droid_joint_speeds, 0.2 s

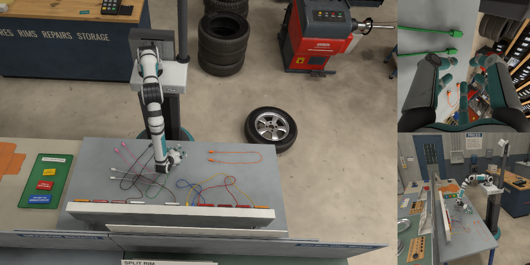R joints -12 71 83 -154 -72 50, 426 187 928, -72 26 -64, -28 73 62, 50, tips 0 -33 147, 30 -10 146, 19 26 146, -19 26 147, -32 -10 147. Torso joints 895. Base. Camera 1223 288 2393, -55 1 -84, -4 100 4

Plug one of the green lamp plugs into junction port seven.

[0.00, 0.05, 0.16, -0.01, 0.18, -0.11, 0.68, 0.000, 0.000, 0.000, 0.000, 0.000, 0.000, 0.000, 0.000, 0.000, 0.000, 0.000, 0.000, 0.000, 0.000, 0.000, 0.000, 0.000, 0.000, 0.00]
